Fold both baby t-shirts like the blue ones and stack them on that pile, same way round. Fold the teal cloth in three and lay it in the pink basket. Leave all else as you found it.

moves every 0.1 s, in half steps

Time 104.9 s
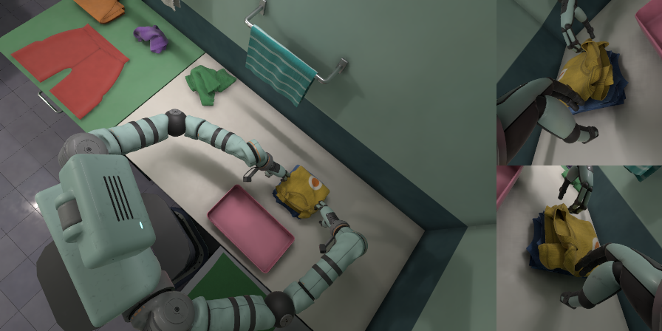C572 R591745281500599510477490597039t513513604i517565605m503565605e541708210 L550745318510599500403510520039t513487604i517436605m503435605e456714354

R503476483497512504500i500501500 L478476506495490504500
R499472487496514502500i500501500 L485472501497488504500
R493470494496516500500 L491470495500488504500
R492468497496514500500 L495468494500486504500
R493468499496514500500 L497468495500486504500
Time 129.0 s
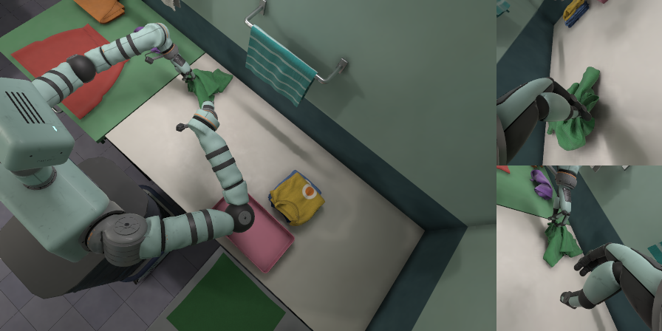C572 R485720365501600509510491599040t512513604i518565605m503566605e512700273 L458745420500600500410500543000t508453602i517468601m502447604e373710400

L485468478
L485470478498498501500
L483472477498496501500
L484474476499496498500
L489480481
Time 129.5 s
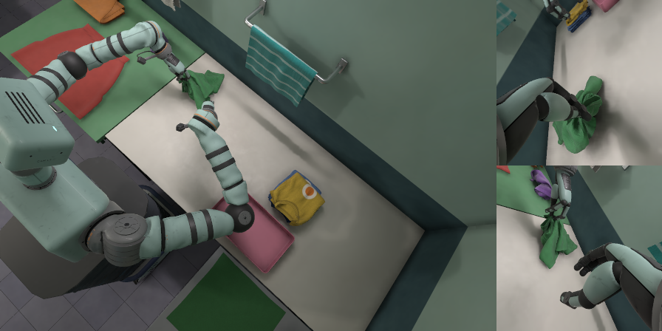C572 R485720365501600509510491599040t512513604i518565605m503566605e512700273 L453737415500600500408500540000t508453602i517468601m502447604e366709402

L491486486500498500500
L494492492
hold
hold
hold
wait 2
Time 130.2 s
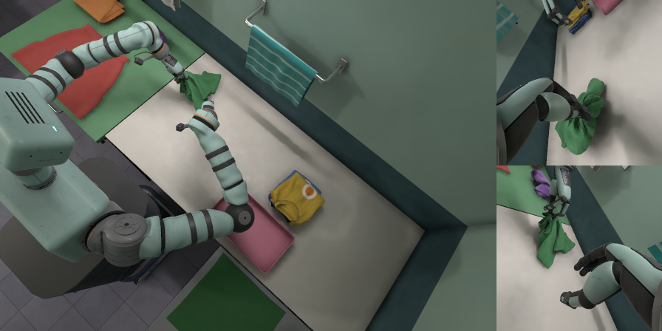C572 R485720365501600509510491599040t512513604i518565605m503566605e512700273 L452735412500600500408500539000t508453602i517468601m502447604e364709402

R500500487502498499500 L497486493
R502502477504494498500 L496474486500498500500
R504502467506492499500 L494464478500496500500
R505506458509492500500 L493456475500494500500
R506508455511492499500 L493452470500494500500
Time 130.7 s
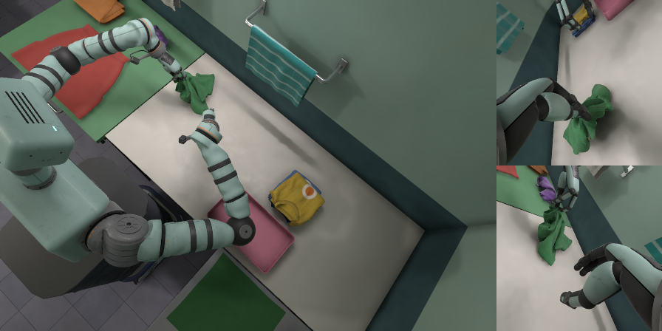C572 R486722357501599515504485599040t512513604i518565605m503566605e513702264 L451727408500600500406500535000t508453602i517468601m502447604e362706404

R504506456511490499500 L494454469498494501500
R502506457509490500500 L497456470498494501500
R501508460509490500500 L497456470500492500500
R499508461509490500500 L496458469500492500500
R497508460507492501500 L498456468500494500500
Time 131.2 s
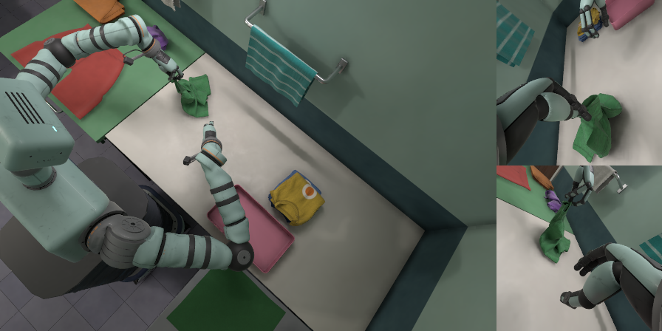C572 R487725346499597524495476597040t512513604i518565605m503566605e513705247 L450716399500600500404500529000t508452602i517468601m502447604e361699406

R496506462509492500500 L500458467500494500500
R494506463509490500500 L502458466499492498500
R494508463509490500500 L502460466499492498500
R492508464510492502500 L502460466498492501500
R490506465508492503500 L505460464498492501500
